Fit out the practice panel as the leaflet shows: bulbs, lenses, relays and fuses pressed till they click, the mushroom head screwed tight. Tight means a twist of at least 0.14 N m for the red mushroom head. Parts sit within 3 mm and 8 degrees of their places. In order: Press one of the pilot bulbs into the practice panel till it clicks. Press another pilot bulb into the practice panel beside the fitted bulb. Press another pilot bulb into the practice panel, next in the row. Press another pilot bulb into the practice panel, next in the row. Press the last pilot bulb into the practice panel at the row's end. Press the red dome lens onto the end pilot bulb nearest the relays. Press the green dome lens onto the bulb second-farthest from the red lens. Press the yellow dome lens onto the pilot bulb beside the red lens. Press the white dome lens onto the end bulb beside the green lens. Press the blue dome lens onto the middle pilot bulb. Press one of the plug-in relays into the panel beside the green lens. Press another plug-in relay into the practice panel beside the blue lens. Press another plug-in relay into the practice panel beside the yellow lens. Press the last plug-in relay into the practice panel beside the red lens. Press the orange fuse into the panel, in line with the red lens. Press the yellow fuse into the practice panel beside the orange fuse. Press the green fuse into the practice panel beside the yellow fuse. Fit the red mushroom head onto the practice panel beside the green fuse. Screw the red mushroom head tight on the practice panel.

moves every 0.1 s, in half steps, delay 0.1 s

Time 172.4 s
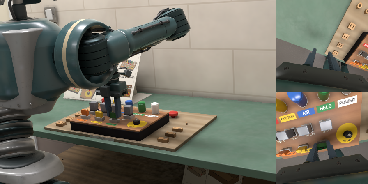C515 R470616604500600501583501444029e527534562 L395597660500600500592500460038e326549634

R500524498
R500522498
R500528498
R500500500
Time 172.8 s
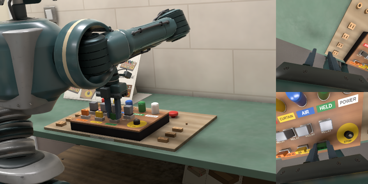C515 R470617604500600501583501444029e527535562 L395596660500600500592500460038e326549634

R500500500
hold
hold
hold
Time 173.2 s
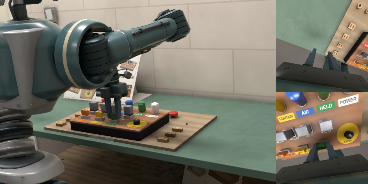C515 R470617604500600501583501444029e527535562 L395597660500600500592500460038e326549634

hold
R500498498
R500496498
hold
hold
R500500500
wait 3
R500500500500500500512
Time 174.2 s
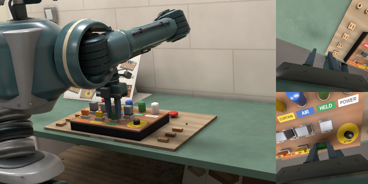C515 R470617604499600501583501444029e527535562 L395597660500600500592500460038e326549634

hold
hold
hold
R500492500
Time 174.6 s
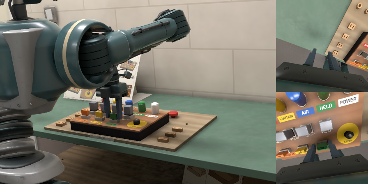C515 R470617604499600501583501444041e527535562 L395597660500600500592500460038e326549634

R500472498
R502450500
R504430502
R510426506
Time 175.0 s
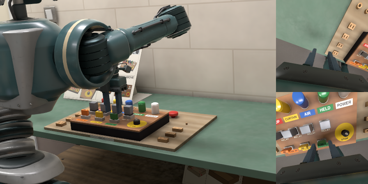C515 R470610604499600501583501444041e527532561 L395597660500600500592500460038e326549634

R530438516500498500500
R554460529500496500509
R579482541498492500500
R593502547498490500500
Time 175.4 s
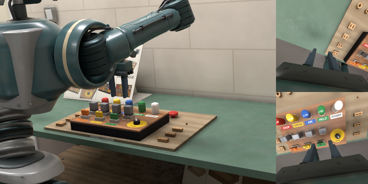C515 R477599607499600501584501446042e530527556 L395597660500600500592500460038e326549634

R597518551500492500500e514516486
R597528549500492498500
R595536549500492498500
R593542549500492500500
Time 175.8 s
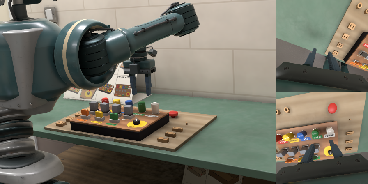C515 R497601618499600500587501451050e533530553 L395597660500600500592500460038e326549634

R591548547500490500500
R585554543502490498500
R579562541502492498500
R562564533
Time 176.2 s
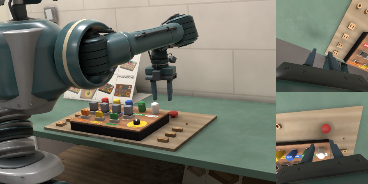C515 R519613629499600500591501458050e532539556 L395597660500600500592500460038e326549634

R538554521500496498500
R516538512
R504520504
R502508502502500500500
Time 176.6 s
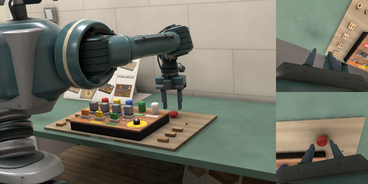C515 R526623633499600500592501460050e529547560 L395597660500600500592500460038e326549634

R500502500
hold
hold
hold
hold
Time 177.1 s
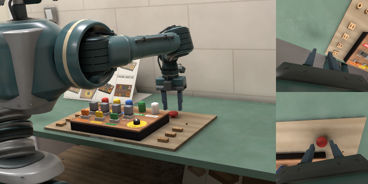C515 R526623633499600501592501460050e529547560 L395597660500600500592500460038e326549634

R500510502
R500520502
R500526502
R500524502
R500518500
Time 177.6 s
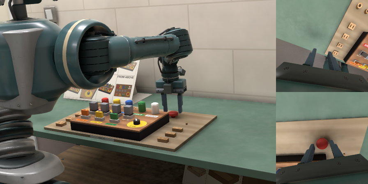C515 R526627633499600501592501460050e528549561 L395597660500600500592500460038e326549634

R500510500
hold
hold
R500500500500500500495
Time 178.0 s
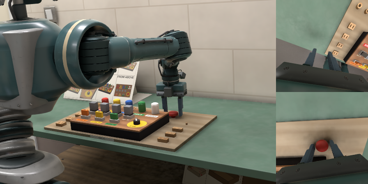C515 R526629633499600501592501460050e527551561 L395597660500600500592500460038e326549634

hold
R500500500500502500495
hold
R500500500500500500495
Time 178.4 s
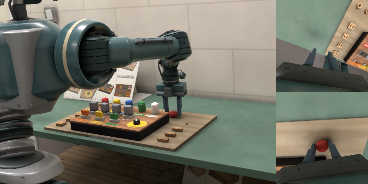C515 R526629633499600501591501460040e527551561 L395597660500600500592500460038e326549634

hold
R500498500
R500484500
R498466500500500500495
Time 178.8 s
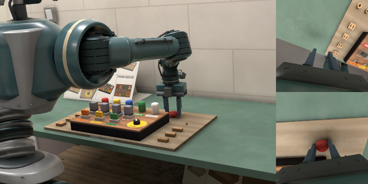C515 R526629633499600501591501460038e527551561 L395597660500600500592500460038e326549634

R494444496500498500500
R488426486500494500500
R476422472500488500500e524444470
R461430457498482500500
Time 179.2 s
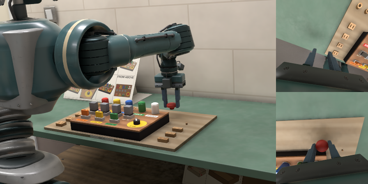C515 R525618632500600501592501461038e530545559 L395597660500600500592500460038e326549634

R449446443498478500500
R439462433500474502500
R435480427500472502500
R433492427498470500500
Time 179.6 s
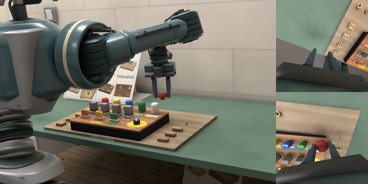C515 R515606621500600502597500476038e536535550 L395597660500600500592500460038e326550634

R433504427498470500500
R433512427498470502500e510492478
R437522431498472502500
R443526439500474500500
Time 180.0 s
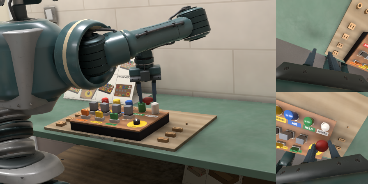C515 R500606605500600501600500498038e539533543 L395597660500600500592500460038e326549634

R459528455498482500500
R476520472498490502500
R488512486500494502500
hold
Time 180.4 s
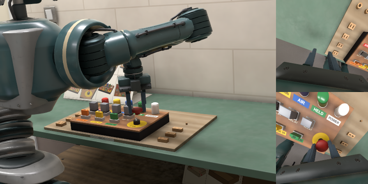C515 R491611595500600501599500512038e540534542 L395597660500600500592500460038e326549634

R498502498
hold
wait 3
R500502502
R498506502
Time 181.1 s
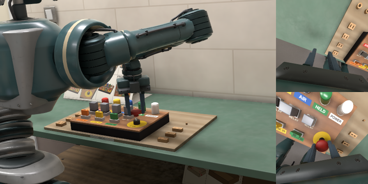C515 R491612594499600501599500514038e540535541 L395597660500600500592500460038e326549634

R498508502
R500508500
R500508500
R500510500
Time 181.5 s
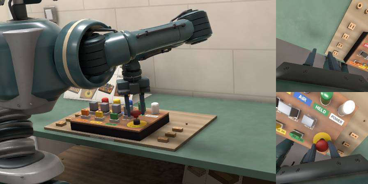C515 R490613594499600501599500514038e540536542 L395597660500600500592500460038e326549634

R500510500
R500498500
hold
hold
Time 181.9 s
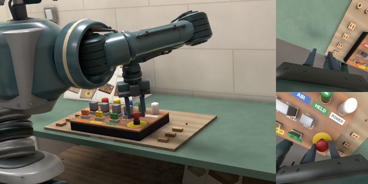C515 R491615594500600501599500513038e540536542 L395597660500600500592500460038e326549634

hold
hold
hold
R500502500
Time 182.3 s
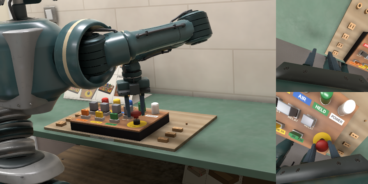C515 R490614594499600501599500514038e540536542 L395596660500600500592500460038e326549634

R500504500
R500506500
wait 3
R500504500
hold
R502504498
hold
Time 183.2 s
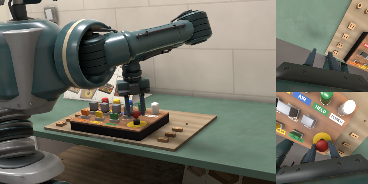C515 R490614594499600501599500514038e540536542 L395597660500600500592500460038e326549634

R498504498
hold
hold
R498504502
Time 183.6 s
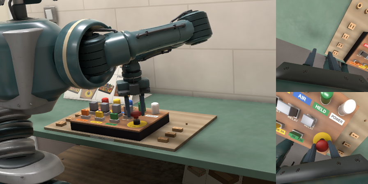C515 R490614594500600501599500513038e540536542 L395597660500600500592500460038e326549634

R498506502
R500506500
hold
hold
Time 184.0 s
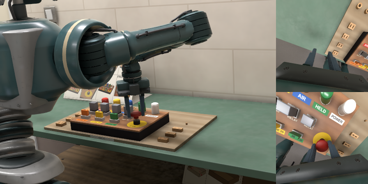C515 R490614594500600501599500514038e540536542 L395597660500600500592500460038e326549634

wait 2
R500502500
R500504500
R500506500
hold
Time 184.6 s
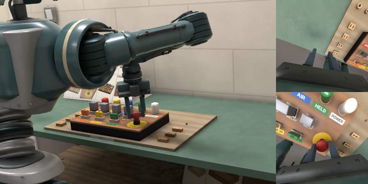C515 R490615594500600501599500514038e540537542 L395597660500600500592500460038e326549634

R500506500
R500506500498500500500
hold
hold
R500504498
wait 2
R500500500
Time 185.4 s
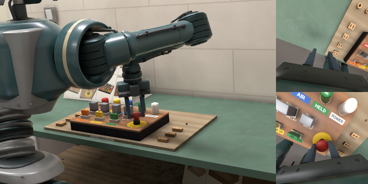C515 R490615594500600500599500514038e540537542 L395597660500600500592500460038e326549634

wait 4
R500502500500516500500
R500502500500536500500
R500502500500566500500
R500502500500592500500
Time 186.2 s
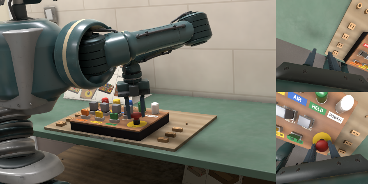C515 R491615594500600500600500501038e540537542 L395597660500600500592500460038e326549634

R500502500500606500500e500502500
R500502500500608500500
R500502500500608500500
R498502500500608498500
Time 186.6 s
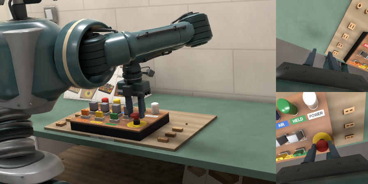C515 R491615594499600500576501434038e540537542 L395597660500600500592500460038e326549634

R498502500500608498500e498498504
R498502500500606500500
R498502502500608500500
R498502502500608500500
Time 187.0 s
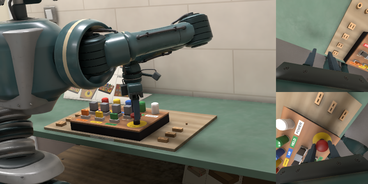C515 R491615594500600500506500400038e540538542 L395597660500600500592500460038e326549634

R498502502500608500500
R498502502500608500500e502500498
R498502502502608500500
R498502504502606500500
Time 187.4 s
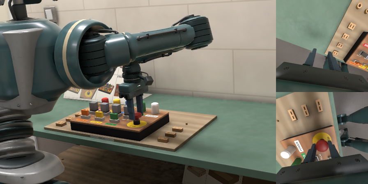C515 R491615594500600500432500426038e540539542 L395597660500600500592500460038e326550634

R498502504502608500500
R498500504502608500500e502502498
R500500504502608500500
R500500504502608498500
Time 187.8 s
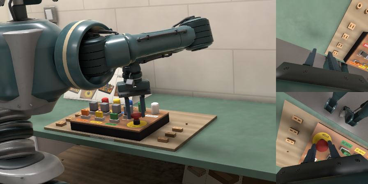C515 R491615594499600500400499496038e541540541 L395596660500600500592500460038e326550634

R500500504500608498500e498502504
R500500504500608498500
R500500504500608498500
R500500504500608498500
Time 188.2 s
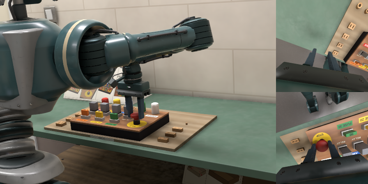C515 R490615594499600500428499569038e541541541 L395597660500600500592500460038e326549634

R502500502500608498500e500502500
R502500502500606498500
R502500502500608498500
R502500502500602498510e498502504
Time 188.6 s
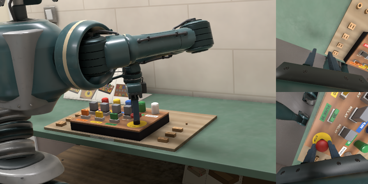C515 R490615594499600501499499600038e541542541 L395597660500600500592500460038e326550634

R502500502500562500509
R500500500500512500500
R498502500500456500500
R498500500500414500500
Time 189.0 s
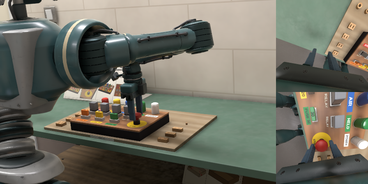C515 R491615594500600501544500590047e541542541 L395597660500600500592500460038e326549634

R500500500500394500500
R500500500500390500500e500490500
R500500500500390500500
R500498500498392500500
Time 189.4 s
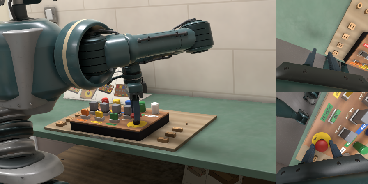C515 R491615594500600501474499597047e541542541 L395597660500600500592500460038e326550634

R500498500500390500500
R500500500500390500500e498492504
R500502500500390500500
R500502500500392500500
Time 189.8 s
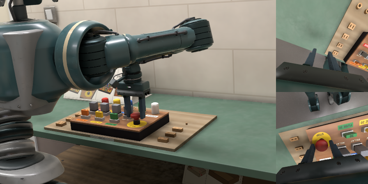C515 R490615594500600500412500547047e541541541 L395596660500600500592500460038e326549634

R500502498500392500500
R500498500500392500500
R500498500500390500500e498490502
R500500500500390502500
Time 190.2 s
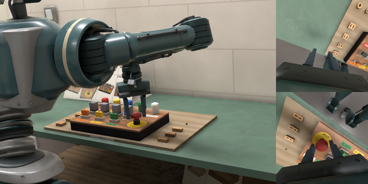C515 R490615594500600501405500470047e541540542 L395597660500600500592500460038e326549634

R500500500498392500500
R502500500500390500500
R500500500500390500500
R500500500500392500500e500492500
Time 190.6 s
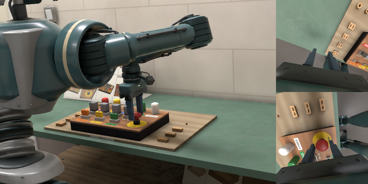C515 R491615594500600501456500410047e540539542 L395596660500600500592500460038e326549634

R500500500500390500500
R500500500498390500500
R500500500498392500500
R500500500500392502500e496494504
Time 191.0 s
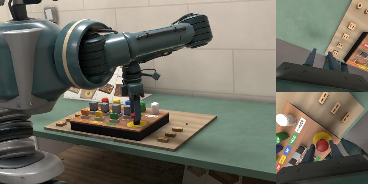C515 R491615594500600500535500406047e540538542 L395597660500600500592500460038e326549634

R500500500500390502500
R500500500500390500500
R500500500500392500500
R500500500500392500500
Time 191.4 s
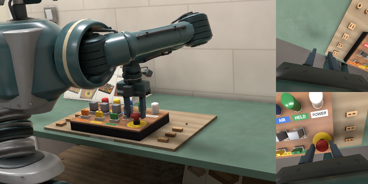C515 R490615594499600500587501451047e540537542 L395597660500600500592500460038e326549634

R500500500500392500500e500492500
R500500500500398500487
R500500500500434500500
R500502500500472500500
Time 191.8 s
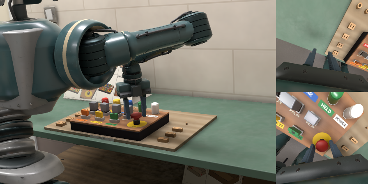C515 R490615594499600501593500537045e540537542 L395597660500600500592500460038e326550634

hold
hold
R500502500500502500495
hold
hold
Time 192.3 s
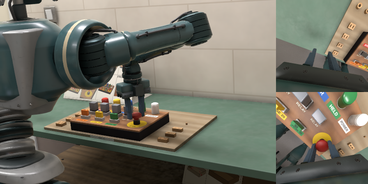C515 R490615594499600501588500548038e540537542 L395597660500600500592500460038e326550634

R500502500500544500500
R500502500500590500500
R500502500500610500500e502500498
R500502500500610500500
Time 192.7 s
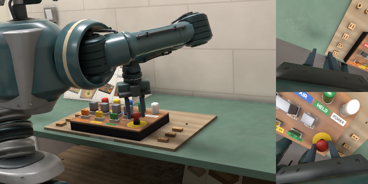C515 R491615594499600501600501509038e540537542 L395597660500600500592500460038e326550634

R500502500500612500500
R500502500500612500500
R500502500500610500500e500498500
R498502500500610500500
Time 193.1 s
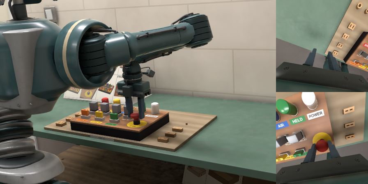C515 R491615594499600501574501433038e540538542 L395597660500600500592500460038e326549634

R498502500500610500500
R498502500500610500500
R498502502500610500500
R498502502500608500500e498500504
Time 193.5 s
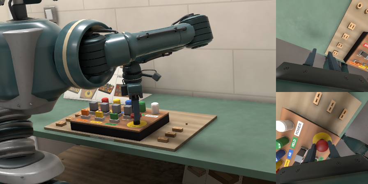C515 R491615594500600501502501400038e540538542 L395597660500600500592500460038e326549634

R498502502500610500500
R498502502500610500500
R498500502500610500500
R498500502500610500500
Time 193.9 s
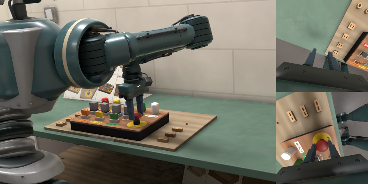C515 R491615594500600500429500429038e541539542 L395597660500600500592500460038e326549634

R498500504500610500500e498502504
R498500504502610500500
R500500504502610500500
R500500504502610500500e500506498
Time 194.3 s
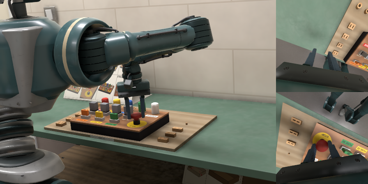C515 R491616594500600500400499503038e541540541 L395597660500600500592500460038e326548634

R500500504500610498500
R500500504500610498500
R500500504502610498500e500498502
R500500504502610498500
